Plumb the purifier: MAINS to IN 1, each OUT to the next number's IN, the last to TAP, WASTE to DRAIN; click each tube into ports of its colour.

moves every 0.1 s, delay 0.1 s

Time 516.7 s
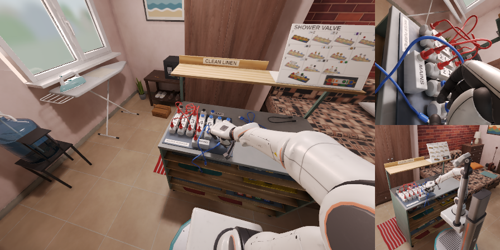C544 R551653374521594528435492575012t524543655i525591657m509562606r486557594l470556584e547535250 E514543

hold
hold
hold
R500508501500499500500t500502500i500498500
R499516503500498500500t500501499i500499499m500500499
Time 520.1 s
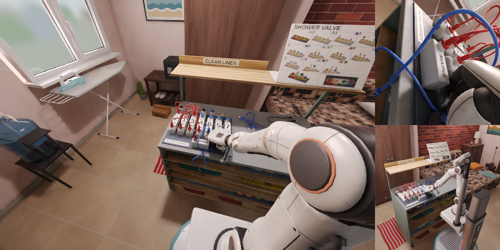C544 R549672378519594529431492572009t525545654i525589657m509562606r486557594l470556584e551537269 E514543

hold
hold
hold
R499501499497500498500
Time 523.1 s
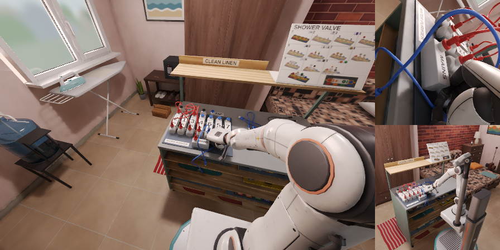C544 R548672378523594525431497572000t524559655i526577657m509561601r486557589l470556580e550537269 E514543

Rr500501496
Rm500500496r500501496l500501497
Rm500500496r500501496l500501497
Rm500500496r500501496l500501497
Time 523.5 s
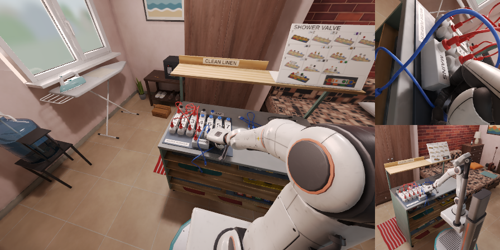C544 R549672378523594525431497572000t524559654i526578657m510562595r486557584l470557576e550537269 E514543

Rm500500496l500501497
Rm500501497r499502498
Rr499502498l500501498
Rm500502498l500501499
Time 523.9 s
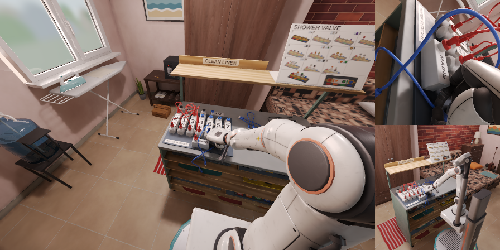C544 R549672378523594525431497572000t524559654i526578657m510562590r486560580l469559572e550537269 E514543

Rr500502499
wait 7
Rt501510495i502488494
R501501498t502515492i503484491m500500501
Rt503516491i504483490
R501500498i504482490
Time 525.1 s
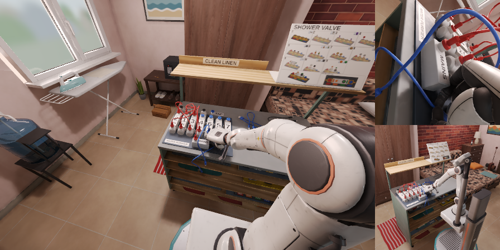C544 R549672378523594525431497572000t524558655i526578657m510564590r486561580l469560572e550537269 E514543

Rm500500499
hold
hold
R502500498t502515492i503484491
R504500496t502514492i503485491
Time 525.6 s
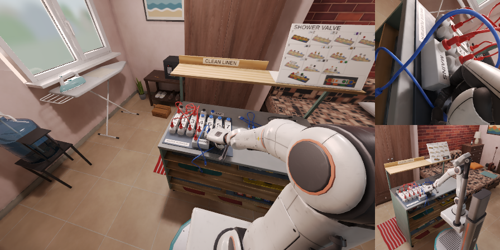C544 R549671378523594525431498572000t524558655i526578658m510564589r486561580l469560572e550537269 E514543

R507501493t502513493i503486492
R509501491
R510501490t502512493i503486493
R510501489
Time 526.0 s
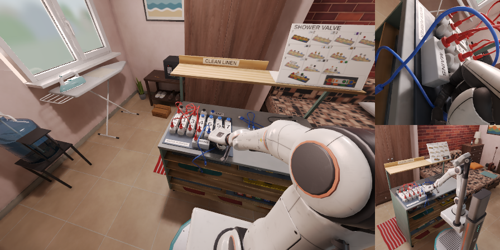C544 R552671376523594525432497573000t525558655i526578657m510564589r486561580l469560572e550537267 E514543

R509502488i502486493
R509502488t501511494
R506500491i502487493
hold
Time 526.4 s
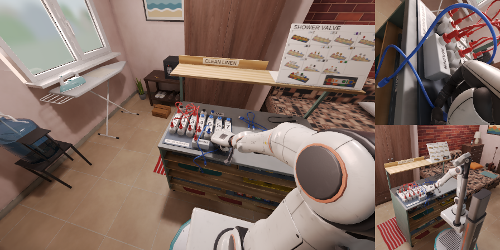C544 R555671373522594525431497573000t524558655i526577658m510564589r486561580l469560572e551537265 E514543

Rt501509495i502490495r499501499
Rt501508495i502491495
Rt501506496i502493496
R503500499i501493497
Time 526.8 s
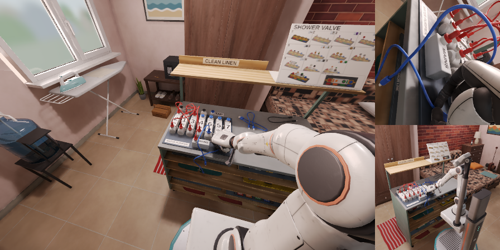C544 R555671372523594525431497572000t525557655i526577658m510564589r485562579l469560572e551537265 E514543

R507500498t501506497
R512500497
R515500496
R517501496t501508496i502492496
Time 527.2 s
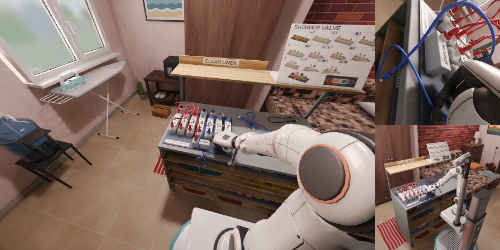C544 R559671371523594525431497572000t524557655i526577658m510564589r485562579l469560572e551537265 E514543

R517501496
R518501496t501509495i502491495
R518501495500500499500t501510495i502490495
R518501495t501511494i502489494
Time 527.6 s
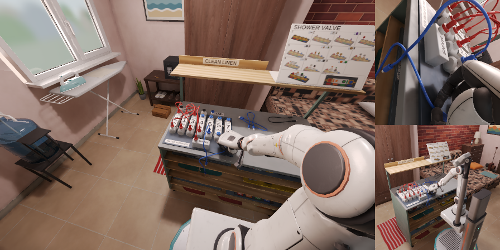C544 R566671370523594526431497572000t525557655i527577657m510564589r485562579l469560572e553537265 E514543

R517501495t501512494i502488494
R517501496
R518501496
R518502497500502500500
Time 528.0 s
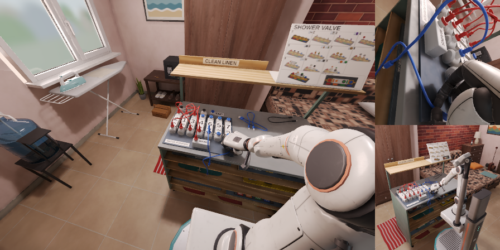C544 R573671368523594526431497572000t525557655i528577658m510564589r485562579l469560572e554537266 E514543

R518502498500503499500
R517502498499503499500
R516502499499505499500
R514502499500506500500
